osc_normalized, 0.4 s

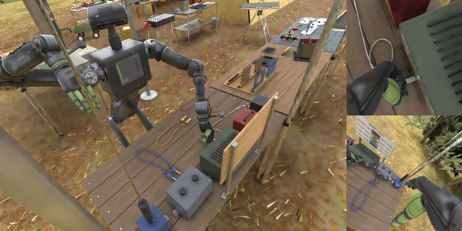R 343 -337 469, 0 0 -100, 100 0 0, 96, tips 15 -12 123, 21 106 124, 4 106 125, -13 107 122, -28 104 102. L 601 52 37, 32 -66 -68, 4 -71 70, 0, tips 15 -38 106, 20 -54 109, 7 -45 63, -11 -43 56, -22 -42 51. Base. Camera 973 -479 827, -58 49 -65, 71 69 -11

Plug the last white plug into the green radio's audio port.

[-0.002, -0.002, 0.000, 0.000, 0.000, 0.000, -1.00, 0.000, 0.000, 0.000, 0.000, 0.000, 0.000, 0.000, 0.000, 0.000, 0.000, 0.000, 0.000, 0.000, 0.000, 0.000, 0.006, 0.010, 0.007, 0.000, 0.000, 0.000, 1.00, 0.000, 0.000, 0.000, 0.000, 0.000, 0.000, 0.000, 0.000, 0.000, 0.000, 0.000, 0.000, 0.000, 0.000, 0.000, -0.002, 0.000, 0.001]
